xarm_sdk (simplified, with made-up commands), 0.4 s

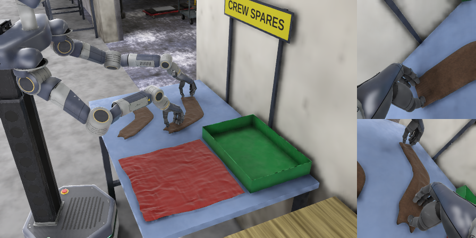R 612 2 834, 0 0 -100, 74 68 0, 34, tips 15 22 124, 21 70 126, 4 71 125, -12 71 122, -27 74 109. L 711 304 835, 0 0 -100, -99 -16 0, 34, tips 15 -22 124, 21 -70 126, 4 -71 125, -12 -71 122, -27 -74 109. Base. Camera 604 -1459 1724, 2 86 -51, 100 -4 -2
right.set_servo_cartesian([611.6, 1.7, 833.9, -180.0, 0.0, 132.7])
right.set_gripper_position(298)
right.move_thumb(15.0, 22.0, 124.5)
right.move_index(21.0, 70.2, 125.7)
right.move_middle(4.1, 71.0, 125.4)
right.move_ring(-12.4, 71.3, 121.7)
right.move_little(-27.3, 74.2, 109.2)
left.set_servo_cartesian([710.8, 304.2, 834.8, -180.0, 0.0, -81.0])
left.set_gripper_position(299)
left.move_thumb(15.1, -21.7, 124.5)
left.move_index(20.9, -70.2, 125.7)
left.move_middle(4.1, -70.9, 125.4)
left.move_ring(-12.4, -71.2, 121.7)
left.move_little(-27.2, -74.1, 109.2)
base.move(0.0, 0.0, 0.0)

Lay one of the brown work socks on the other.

right.set_servo_cartesian([611.8, 1.7, 809.9, -180.0, 0.1, 132.7])
right.set_gripper_position(176)
right.move_thumb(16.1, 36.0, 121.5)
right.move_index(20.9, 61.6, 123.7)
right.move_middle(4.1, 66.1, 124.4)
right.move_ring(-12.5, 67.7, 121.7)
right.move_little(-27.3, 70.2, 109.2)
left.set_servo_cartesian([710.4, 303.7, 811.3, -179.9, 0.0, -81.0])
left.set_gripper_position(175)
left.move_thumb(16.2, -35.7, 121.5)
left.move_index(20.9, -61.6, 123.7)
left.move_middle(4.1, -65.1, 124.4)
left.move_ring(-12.4, -62.6, 121.7)
left.move_little(-27.3, -65.0, 109.1)
base.move(-0.2, -0.2, 0.0)
